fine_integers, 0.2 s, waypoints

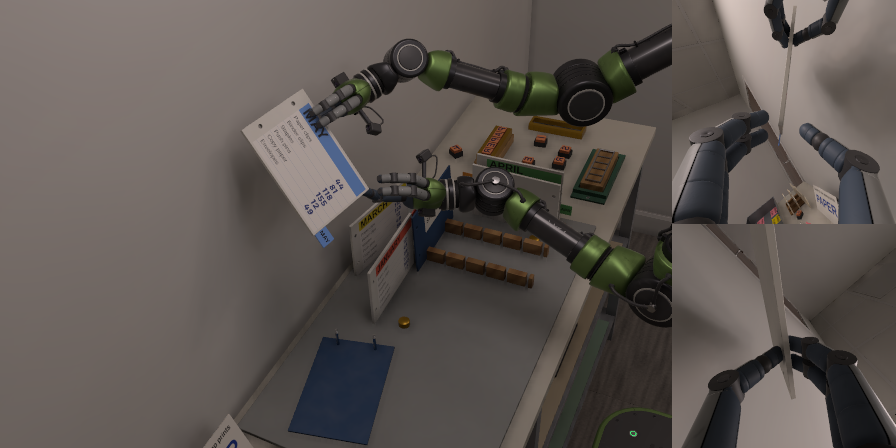R 739 294 532, 6 98 16, -78 -5 63, 0, tips 0 -8 144, 12 9 146, -12 10 147. L 637 285 401, 50 72 49, 80 -16 -58, 33, tips 0 26 145, 12 -25 147, -12 -25 147. Base. Camera 97 1275 1243, 42 -65 -63, -88 -47 -10
73905,29430,53165,-6655,15421,17617,0,0,-795,14430,1151,857,14631,-1152,957,14669,63708,28497,40143,-11404,-1356,-12995,3343,0,2588,14546,1152,-2465,14652,-1151,-2466,14651,0,0,0

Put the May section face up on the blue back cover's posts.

73909,29437,53198,-6635,15399,17642,0,0,1056,13482,1152,-869,13804,-1151,-875,13752,64904,30397,41605,-11352,-1436,-12914,3389,0,2613,14552,1152,-2496,14683,-1151,-2496,14683,8,-18,-2
